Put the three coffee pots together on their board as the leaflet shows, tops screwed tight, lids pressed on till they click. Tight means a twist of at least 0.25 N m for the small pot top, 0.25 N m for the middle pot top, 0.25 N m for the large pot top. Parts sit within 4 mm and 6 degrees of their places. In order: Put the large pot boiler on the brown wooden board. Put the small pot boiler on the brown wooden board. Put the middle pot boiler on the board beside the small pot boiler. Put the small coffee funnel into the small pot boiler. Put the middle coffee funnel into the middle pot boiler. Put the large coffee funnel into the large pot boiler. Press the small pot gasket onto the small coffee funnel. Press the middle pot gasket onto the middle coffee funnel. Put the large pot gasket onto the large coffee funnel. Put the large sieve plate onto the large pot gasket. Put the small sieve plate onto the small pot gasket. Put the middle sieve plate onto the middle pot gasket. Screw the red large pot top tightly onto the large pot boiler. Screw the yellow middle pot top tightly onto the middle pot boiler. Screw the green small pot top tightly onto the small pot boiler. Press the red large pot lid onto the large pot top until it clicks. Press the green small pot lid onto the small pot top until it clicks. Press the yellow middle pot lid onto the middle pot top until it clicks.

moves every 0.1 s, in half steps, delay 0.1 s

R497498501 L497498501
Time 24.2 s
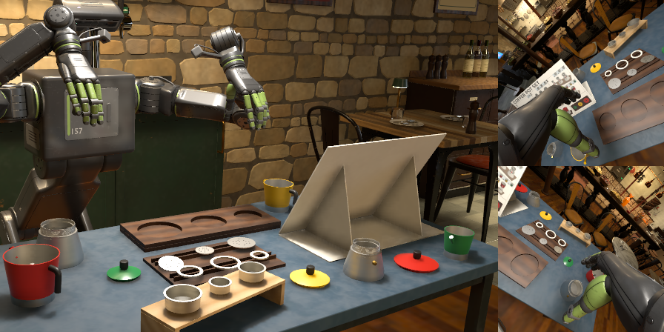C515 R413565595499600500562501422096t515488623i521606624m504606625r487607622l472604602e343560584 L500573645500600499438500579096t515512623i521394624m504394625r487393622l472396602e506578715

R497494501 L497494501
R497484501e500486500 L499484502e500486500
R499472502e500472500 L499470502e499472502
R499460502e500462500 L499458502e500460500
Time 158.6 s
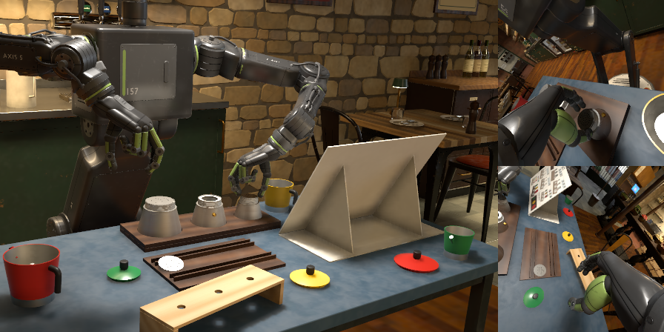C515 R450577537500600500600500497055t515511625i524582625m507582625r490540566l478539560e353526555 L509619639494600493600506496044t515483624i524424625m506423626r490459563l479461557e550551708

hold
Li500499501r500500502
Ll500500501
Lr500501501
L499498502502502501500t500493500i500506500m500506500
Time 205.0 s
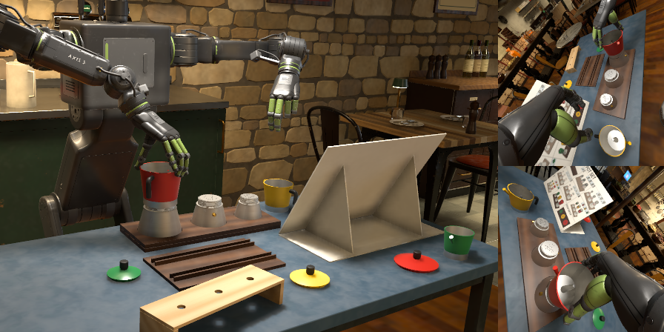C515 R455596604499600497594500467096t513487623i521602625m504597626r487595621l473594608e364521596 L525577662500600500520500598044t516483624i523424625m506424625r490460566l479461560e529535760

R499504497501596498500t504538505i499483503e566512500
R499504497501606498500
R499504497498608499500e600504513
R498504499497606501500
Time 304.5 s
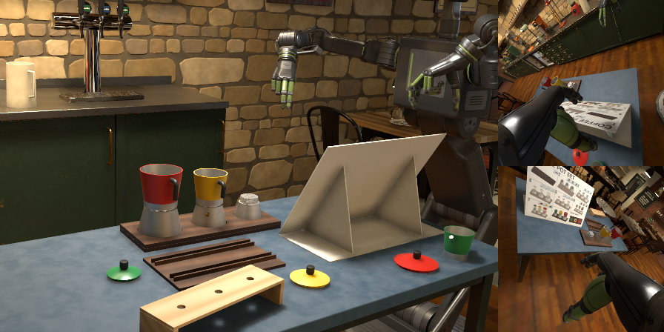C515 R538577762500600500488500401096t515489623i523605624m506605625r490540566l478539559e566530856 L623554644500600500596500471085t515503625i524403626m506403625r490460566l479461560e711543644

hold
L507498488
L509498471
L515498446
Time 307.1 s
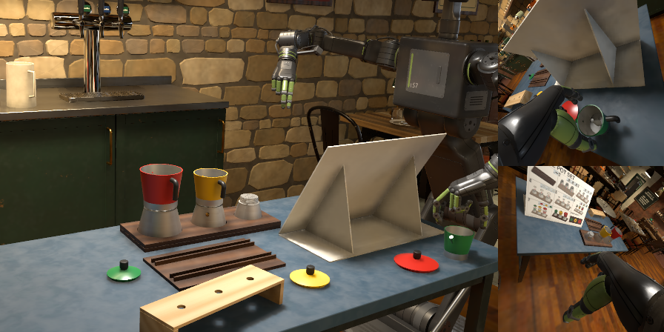C515 R538577761500600500488500401096t515489623i523605624m506605625r490540566l478539559e566530856 L635618600500600500596500471085t515503625i524403626m506403625r490460566l479461560e705560647

L502512505
L502518505499502497500
L502524505
L501526503500500500500
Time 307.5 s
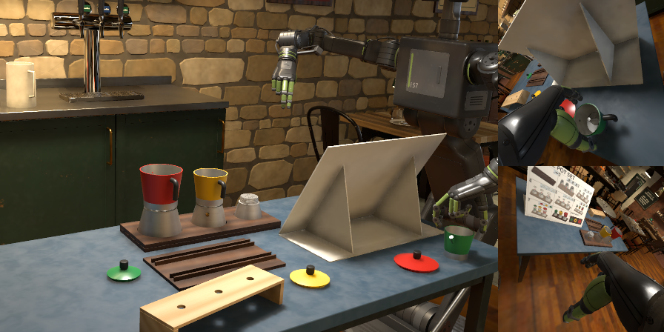C515 R538577761500600500488500401096t515489623i523605624m506605625r490540566l478539559e566530856 L636621600501600500595499470085t515503625i524403626m506403625r490460566l479461560e705561647

L501522503
L501512503t500495500i500505500m500506500
L501504503500502500500t500489500i500511500m500512500
Lt500489500i500511500m500512500
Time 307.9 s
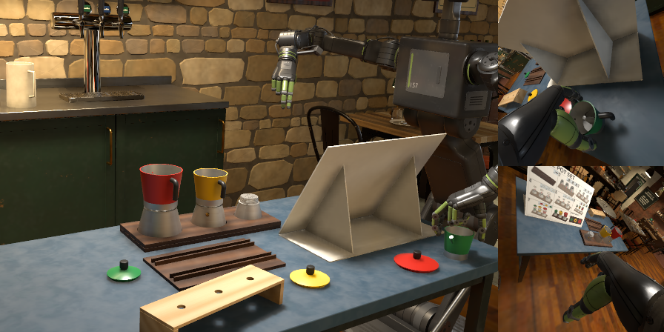C515 R538577761500600500488500401096t515489623i523605624m506605625r490540566l478539559e566530856 L636626601501600500595500470075t515499625i524408626m506408625r490460566l479461560e703564647

L501496503500502500500t500490500i500511500m500512500
L501496503500504500500t500491500i500504500m501500500
Lt499500500i500499500m500500499
Lt500488500i500504500m500505499r500500499l500500498
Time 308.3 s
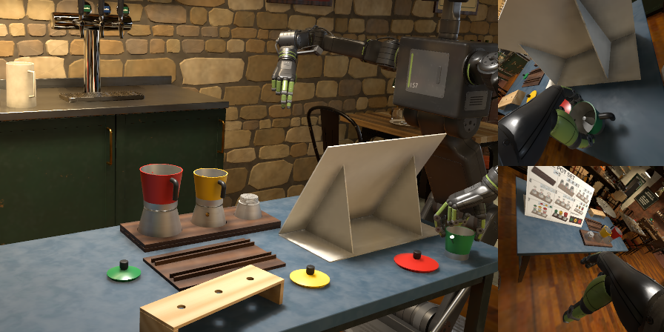C515 R538577761500600500488500401096t515489623i523605624m506605625r490540566l478539559e566530856 L636626601501600500595500468063t515493625i524415626m507414626r490460566l479461560e703564647

Lt502477498i499512500m499514498r500500497
Lt503468495i499517499m499517497l501500497
Lr500500497l501499497
L501492503t502468494i499516498m500517497r500500497
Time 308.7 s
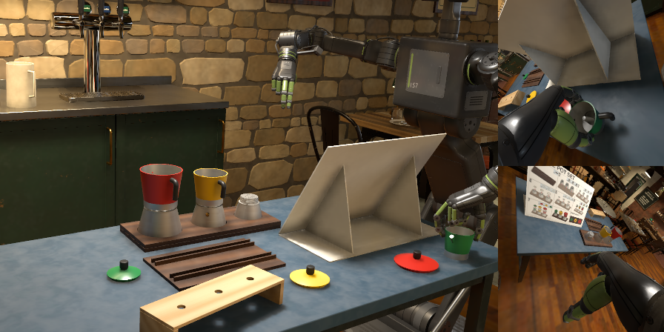C515 R538577761500600500488500401096t515489623i523605624m506605625r490540566l478539559e566530856 L636626601501600500595500468060t516491625i524416626m506416625r490460563l479461557e703564647

L501482503l501500498
L497460507r500500497l500500498
L492438514l500500498
L488414521e522462494
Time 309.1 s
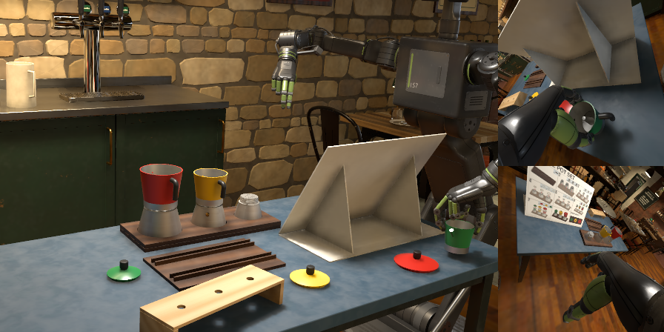C515 R538577761500600500488500401096t515489623i523605624m506605625r490540566l478539559e566530856 L635618602501600500595499468059t516491625i524417626m506416625r490460559l479460554e705561647

L482396529r500499498l500499498
L480384535
L478378539500502500500
L476376538i498515498r500499498l500499499
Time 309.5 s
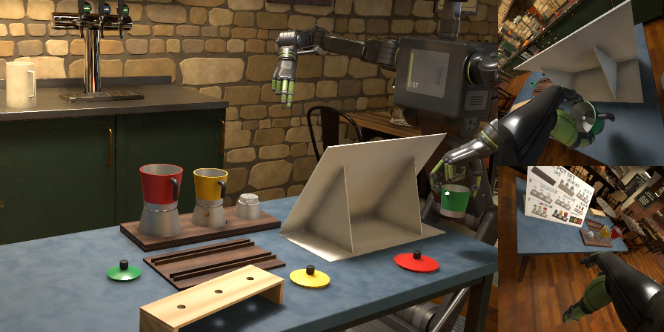C515 R538577761500600500488500401096t515489623i523605624m506605625r490540566l478539559e566530856 L630594608500600500595500468059t516491625i524417626m506416625r490459558l479459552e709552645

L477378536
L477378536
L476378538t501470495m500516497r499498499l500499499
L472386543500502500500
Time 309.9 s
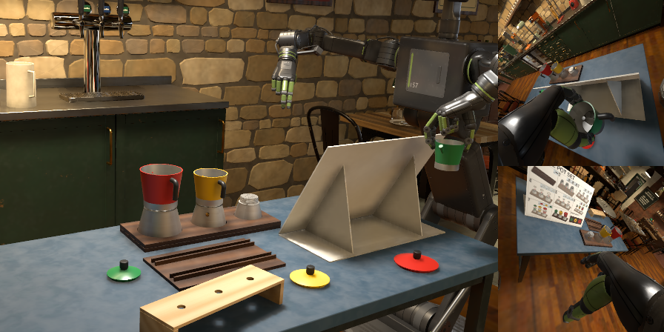C515 R538577761500600500488500401096t515489623i523605624m506605625r490540566l478539559e566530856 L625568616500600500595500467059t516491625i524417625m506416625r490458556l478458551e705547644

L468398550e458470492
L458424563
L450454577
L442488589
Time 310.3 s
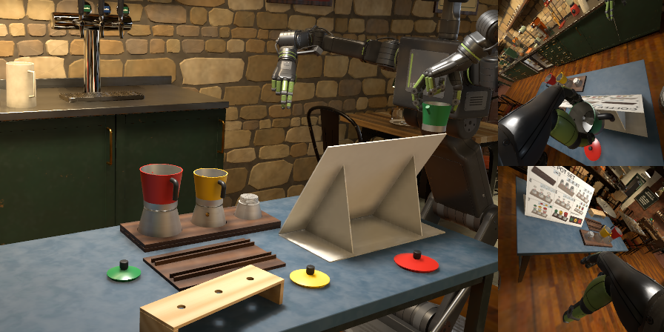C515 R538577761500600500488500401096t515489623i523605624m506605625r490540566l478539559e566530856 L617552627500600500594500467059t515491625i524417625m506416625r490457556l478458551e698542642

L434512597500502500500
L438524592
L448524578
L464516554501500503500
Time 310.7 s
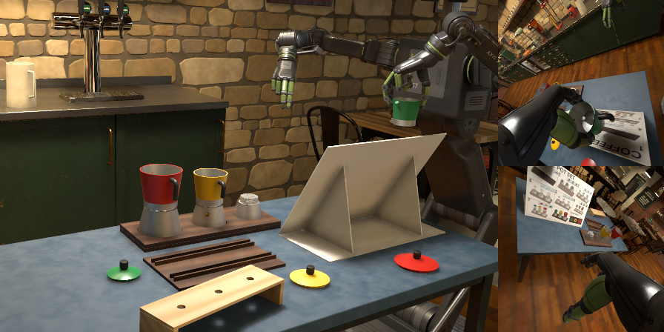C515 R538577762500600500488500401096t515489623i523605624m506605625r490540566l478539559e566530856 L604555647501600500594499466059t516491625i524417625m506416625r490457556l478458551e690544642

L481510533
L493504517
hold
hold
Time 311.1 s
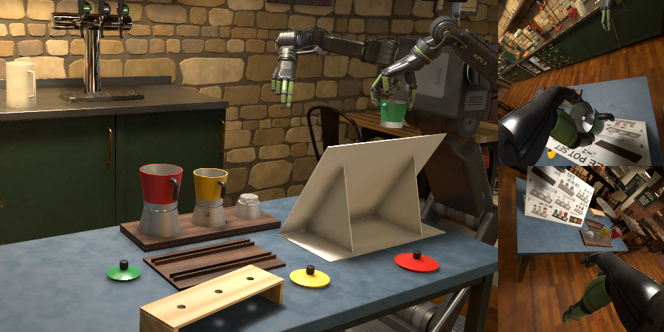C515 R538577762500600500488500401096t515489623i523605624m506605625r490540566l478539559e566530856 L599557653500600500594500466059t515491625i524417625m506416625r490457556l478458551e686547643

hold
hold
L502496501
hold
L503496499
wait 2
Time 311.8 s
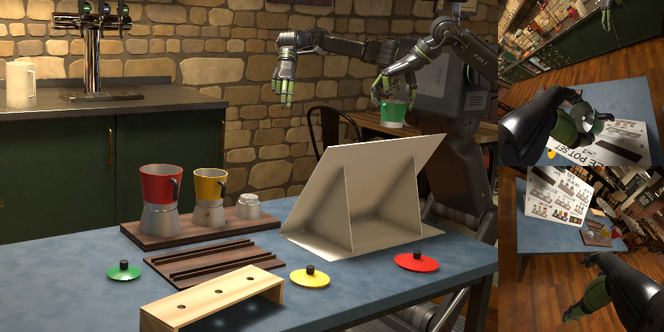C515 R538577762500600500488500401096t515489623i523605624m506605625r490540566l478539559e566530856 L599557653500600500594500466059t515491625i524417625m506416625r490457556l478458551e686546643

hold
B500499501
B501496504
B503492508
B504488512
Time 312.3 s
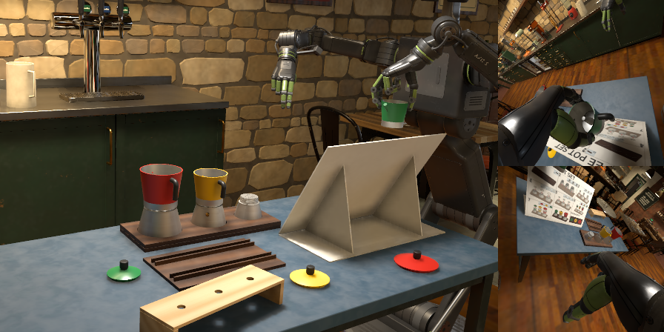C515 R538577761500600500488500401096t515489623i523605624m506605625r490540566l478539559e565530856 L600557653500600500594500466059t515491625i524417625m506416625r490457556l478458551e686546643

B505484516
B507479520
B508475524
B509472528
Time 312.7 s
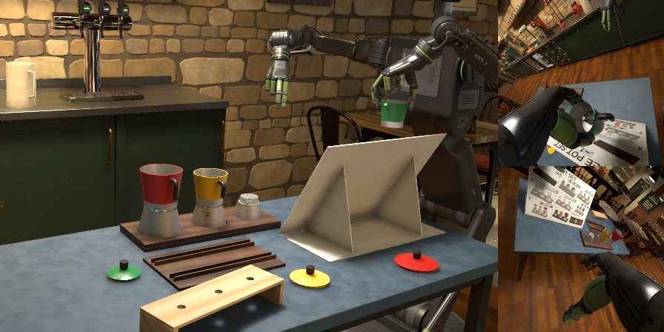C515 R532577759500600500494500400096t515489623i523605624m506605625r490540566l478539559e556530855 L600557654500600500596500471059t515491625i524417625m506416625r490457556l478458551e686546649

B511468532
B512464536
B513461539
B515458542
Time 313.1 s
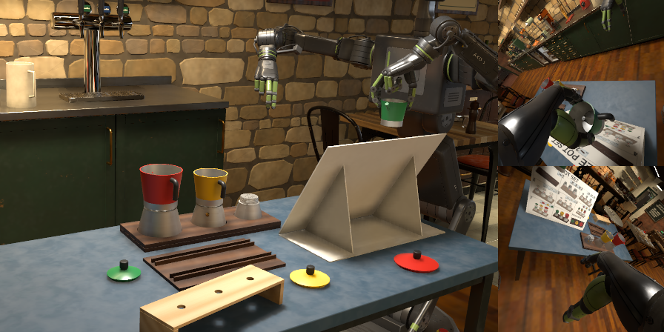C515 R522577754500600500504500400096t515489623i523605624m506605625r490540566l478539559e537530852 L600557657500600500598500481059t515491625i524417625m506416625r490457556l478458551e687546660

B516455546
B517452549
B518449551
B519446554
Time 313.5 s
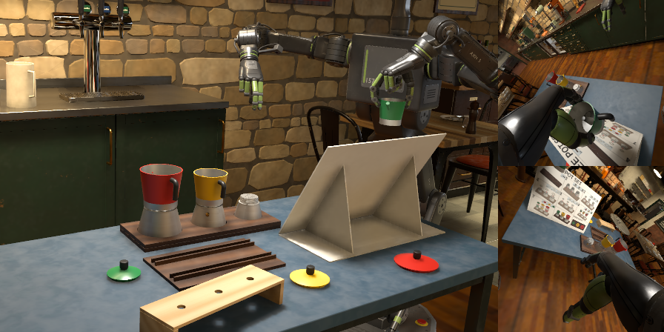C515 R508577746500600500518500402096t515489623i523605624m506605625r490540566l478539559e510530845 L600557660500600500600500496059t515491625i524417625m506416625r490457556l478458551e686547675

B520443557
B521441559
B522440560
B523438562
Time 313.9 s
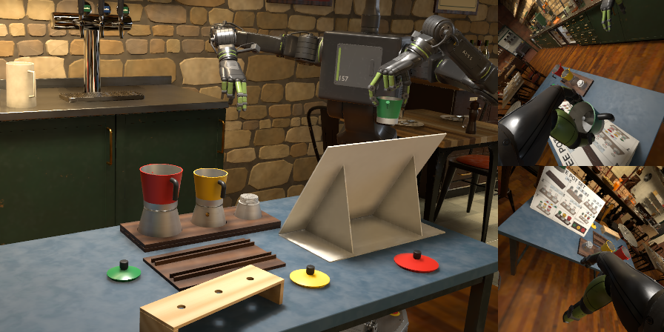C515 R494577733500600500535500406096t515489623i523605624m506605625r490540566l478539559e479530832 L599557665500600500599500513059t516491625i524417625m506416625r490457556l478458551e681547694

L502498501 B524436564
B524436565
B525435566
B525433567
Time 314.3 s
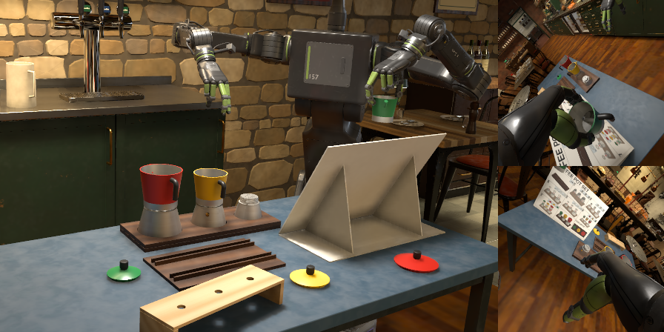C515 R479577714500600500555500416096t515489623i523605624m506605625r490540566l478539559e439530803 L596557671500600500594500535059t516491625i524417625m506416625r490457556l478458551e668547719

B525433568
B525433568
B525433568
B525433567
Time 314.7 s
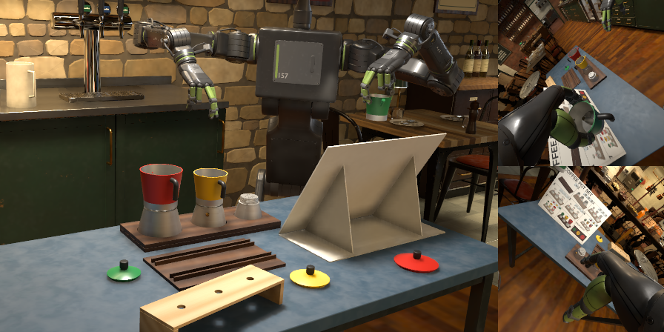C515 R469577693500600500571500430096t515489623i523605624m506605625r490540566l478539559e411530772 L592557675500600500585500553059t516491625i524417625m506416625r490457556l478458551e653547737

B524434567
B524435566
B524435565
B524437564
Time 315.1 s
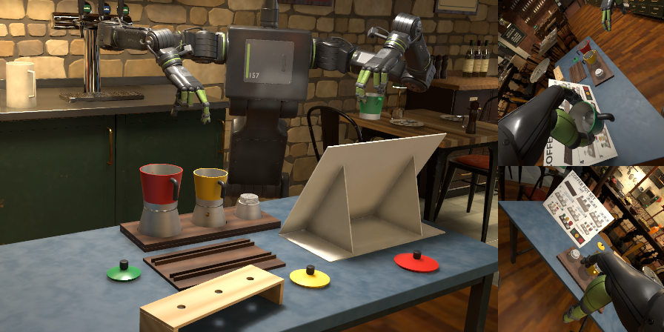C515 R464577674500600500582500443096t515489623i523605624m506605625r490540566l478539559e396530746 L589557678500600500574500567059t516491625i524417625m506416625r490457556l478458551e640547749

B523438563
B522440561
Lt500472495i499512499m501515497 B521442559
Lt500473495i499511499m501514497 B520444556
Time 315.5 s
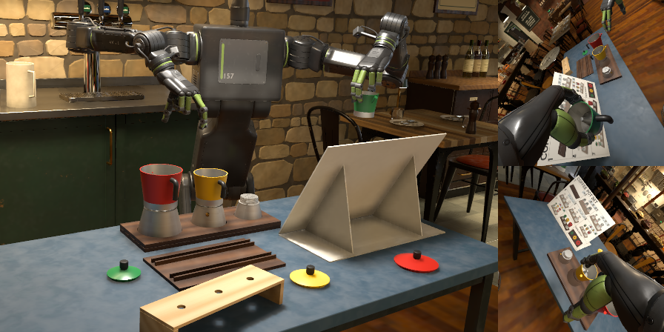C515 R463577650500600500592500462096t515489623i523605624m506605625r490540566l478539559e380530702 L584557681500600500558500582058t515490625i524418625m506416625r490457556l478458551e617546762

Lt500474496 B519446554
Li498510499 B518449551
Lt501475496m500513497 B517452548
Lt501476497m500513498 B516454545
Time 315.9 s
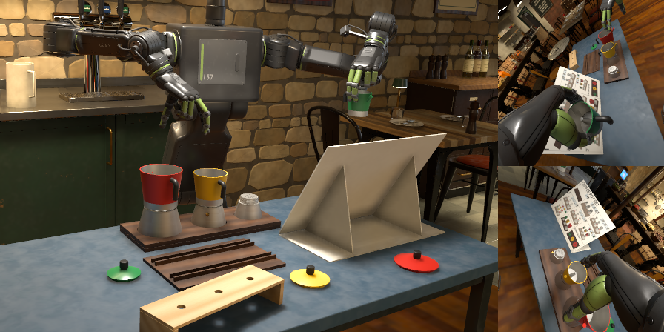C515 R465577633500600500597500477096t515489623i523605624m506605625r490540566l478539559e375530671 L580557682500600500544500590058t515490624i524418625m507416625r490457556l478458551e600546767

B515457543
B514461539
B512465535
Lt502475496 B510468532
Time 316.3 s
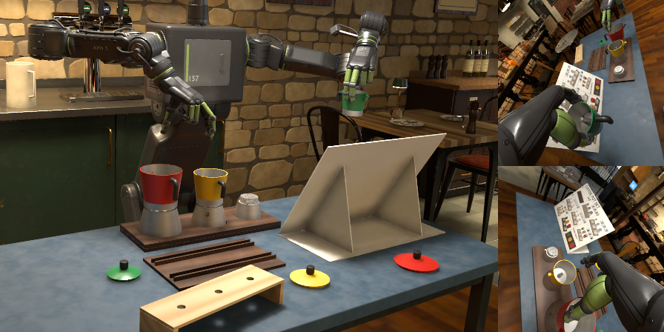C515 R469577619500600500599500489096t515489623i523605624m506605625r490540566l478539559e375530647 L577557682500600500533500594058t515490625i523418625m507416625r490457556l478458551e586546770

B509472528
B508476524
Lt502474496i499511499m500514497 B507480520
B505484517
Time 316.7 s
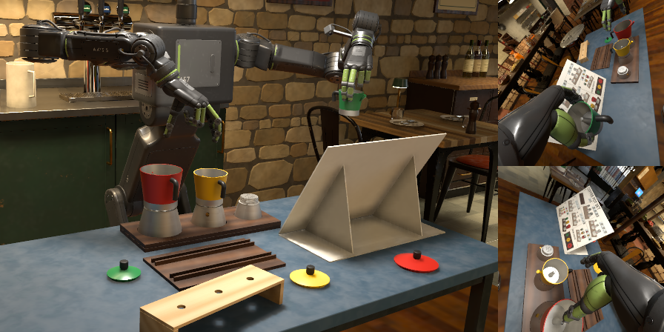C515 R472577612500600500600500496096t515489623i523605624m506605625r490540566l478539559e376530632 L575557683500600500526500597058t515490624i524418625m507416625r490457556l478458551e577546770

B504488512
B503492508
B501496504
hold
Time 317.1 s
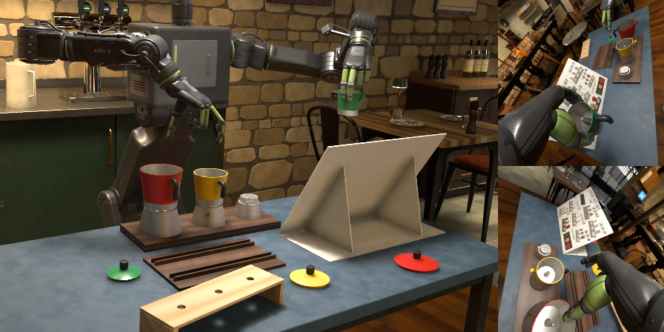C515 R474577609500600500600500499096t515489623i523605624m506605625r490540566l478539559e377530627 L574557683500600500523500597058t515490624i524418625m507416625r490457556l478458551e575546770

hold
hold
hold
hold
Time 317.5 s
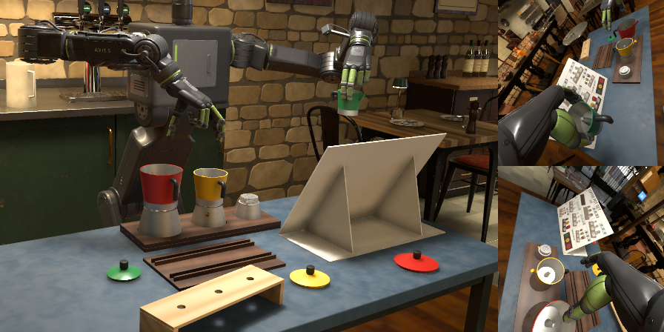C515 R474577610500600500600500499096t515489623i523605624m506605625r490540566l478539559e377530626 L575557683500600500523500597058t515490624i524418625m507416625r490457556l478458551e574546770

hold
hold
hold
R488498497 L489504496
R475498488 L475514486
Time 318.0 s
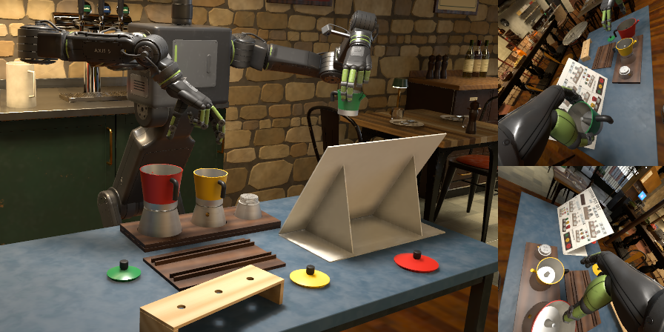C515 R473577609500600500600500499096t515489623i523605624m506605625r490540566l478539559e376530627 L574557683500600500523500597058t515490624i524418625m507416625r490457556l478458551e574547770

R452498475 L455528472
R432498465 L436538460t503475496m499514497
R422498459 L419550449500502500500
R425498460 L409558443
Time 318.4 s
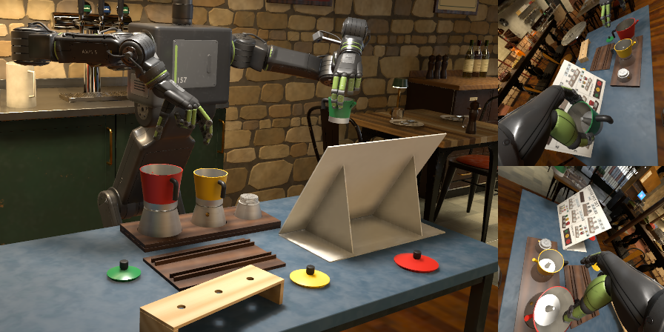C515 R464577604500600500600500499096t515489623i523605624m506605625r490540566l478539559e370532630 L566563677500600500523500597058t515490624i524418625m507416625r490457556l478458551e574550767

R444498472 L408560440
R467498485 L408560440
R487496495 L409560441498502499500
L409560443t500475496
